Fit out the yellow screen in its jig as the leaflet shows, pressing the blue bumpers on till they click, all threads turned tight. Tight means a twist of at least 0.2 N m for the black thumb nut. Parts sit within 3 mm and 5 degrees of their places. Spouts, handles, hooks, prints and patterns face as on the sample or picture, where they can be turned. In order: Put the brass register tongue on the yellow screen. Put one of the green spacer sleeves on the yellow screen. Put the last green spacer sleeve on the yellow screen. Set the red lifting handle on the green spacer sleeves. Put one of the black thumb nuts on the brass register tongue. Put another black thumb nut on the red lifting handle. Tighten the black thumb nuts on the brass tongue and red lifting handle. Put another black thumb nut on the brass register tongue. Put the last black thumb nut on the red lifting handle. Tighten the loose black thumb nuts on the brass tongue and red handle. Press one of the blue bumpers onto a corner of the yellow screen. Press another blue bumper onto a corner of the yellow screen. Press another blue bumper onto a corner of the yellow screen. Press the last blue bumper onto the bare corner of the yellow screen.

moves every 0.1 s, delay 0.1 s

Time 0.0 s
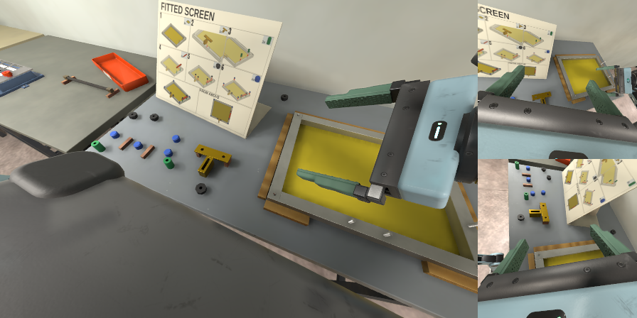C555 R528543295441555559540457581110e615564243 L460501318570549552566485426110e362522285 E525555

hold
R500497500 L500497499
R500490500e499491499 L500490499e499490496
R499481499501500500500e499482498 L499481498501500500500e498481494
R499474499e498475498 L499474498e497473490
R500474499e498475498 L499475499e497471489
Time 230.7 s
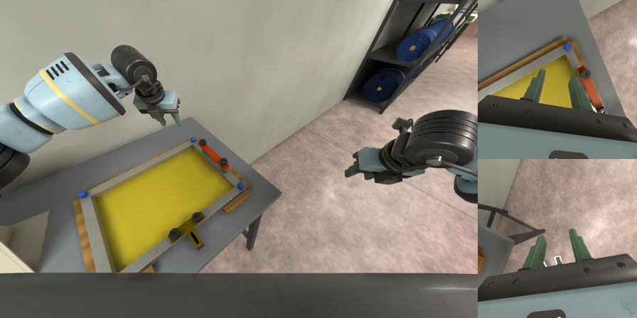C548 R584591321507593536598500482041e640551254 L441582373500594534600500501042e392546296 E500548

hold
hold
hold
hold
hold
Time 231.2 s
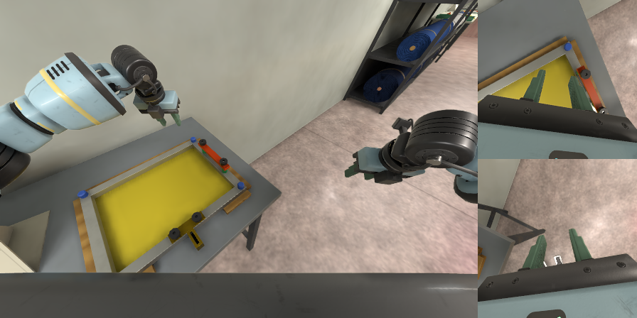C548 R584591321507593536598500482041e640551254 L441582373500594534600500501042e392546296 E500548

hold
hold
hold
hold
hold
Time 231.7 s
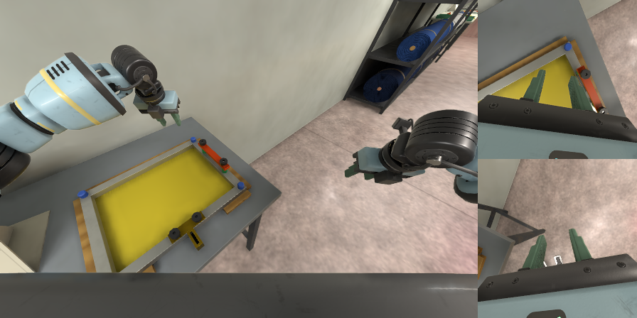C548 R584591321507593536598500482041e640551254 L441582373500594534600500501042e392546296 E500548

done
